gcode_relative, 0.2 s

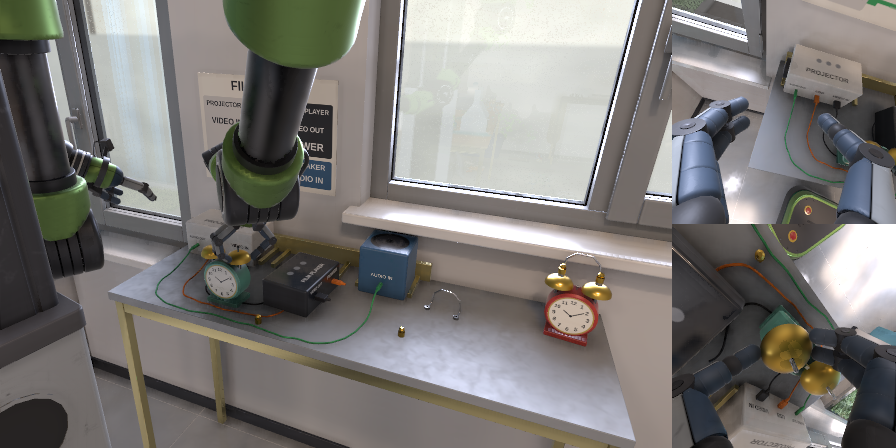R 452 250 113, -20 11 -97, -87 43 23, 48, tips 0 -31 128, 12 33 132, -12 35 135. L 388 525 229, 72 20 -67, 34 -94 8, 76, tips 0 47 145, 12 -46 147, -12 -46 147. Base. Camera -186 -409 578, 78 49 -38, 54 -84 2

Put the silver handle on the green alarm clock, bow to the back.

T1 G91 G1 X-1.0 Y0.1 Z12.7 A0.0 B0.0 C0.0 S47.6
T2 G91 G1 X0.0 Y0.0 Z0.0 A0.0 B0.0 C0.0 S75.4
